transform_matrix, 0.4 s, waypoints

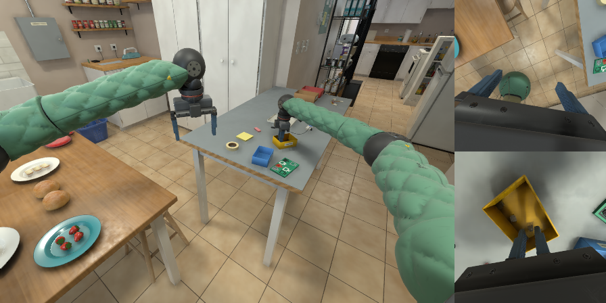R 962 -598 38, 0 0 -100, -95 32 0, 18. L 722 -102 280, 0 0 -100, 0 -100 0, 110. Camera 150 -31 590, 79 -25 -56, -30 -95 0
right matrix: -0.323 -0.946 0.002 0.962 -0.946 0.323 0.002 -0.598 -0.003 -0.001 -1.000 0.038; gripper: 0.018
left matrix: 1.000 0.000 -0.002 0.722 0.000 -1.000 0.002 -0.102 -0.002 -0.002 -1.000 0.280; gripper: 0.110

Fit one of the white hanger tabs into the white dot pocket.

right matrix: -0.322 -0.947 0.003 0.961 -0.947 0.322 0.002 -0.598 -0.003 -0.002 -1.000 0.017
left matrix: 1.000 0.000 -0.001 0.722 0.000 -1.000 0.002 -0.102 -0.001 -0.002 -1.000 0.279
